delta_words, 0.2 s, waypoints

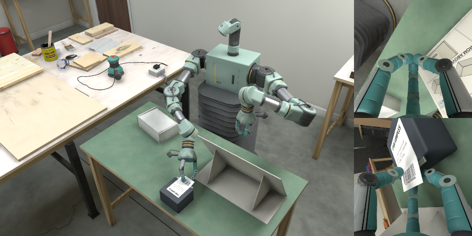R -8 1159 995, -9 56 -83, 44 77 47, 22, tips 0 -27 147, 14 8 147, -12 7 147. L 299 1066 1210, 0 100 0, 42 0 -91, 0, tips 0 8 147, 6 -3 147, -7 -3 147. Base. Camera 1236, -3 62 79, 100 4 0

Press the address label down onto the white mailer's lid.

R right 1 up 5 away 1 close 7t500501500i495497500m506497500 Lt500497498i495503497m504503497 B500500500
